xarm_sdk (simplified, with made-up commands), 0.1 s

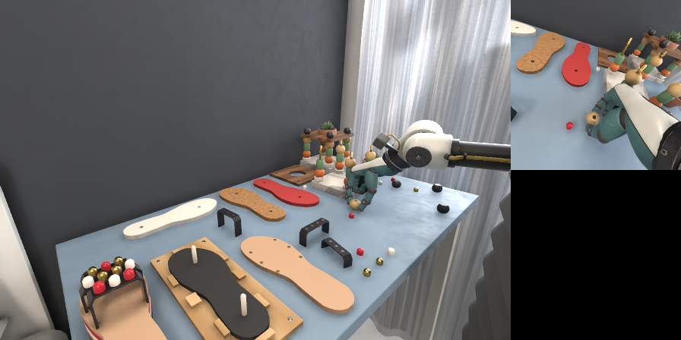R 393 -262 19, 16 26 -95, 85 -52 0, 14, tips 15 24 124, 16 62 125, 7 43 71, -10 40 63, -21 39 57. Base. Camera 234 409 346, 55 -77 -33, -82 -57 -4
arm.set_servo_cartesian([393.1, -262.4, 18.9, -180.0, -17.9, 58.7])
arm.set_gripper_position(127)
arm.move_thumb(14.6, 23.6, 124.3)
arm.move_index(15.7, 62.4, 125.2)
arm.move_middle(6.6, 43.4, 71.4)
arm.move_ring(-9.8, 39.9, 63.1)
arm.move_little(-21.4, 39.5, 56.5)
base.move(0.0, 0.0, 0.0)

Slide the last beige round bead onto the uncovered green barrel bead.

arm.set_servo_cartesian([392.8, -262.2, 31.7, -180.0, -17.9, 58.7])
arm.set_gripper_position(5)
arm.move_thumb(15.8, 34.9, 122.0)
arm.move_index(16.6, 52.3, 123.2)
arm.move_middle(6.6, 43.4, 69.0)
arm.move_ring(-9.8, 40.0, 60.7)
arm.move_little(-20.4, 40.5, 54.9)
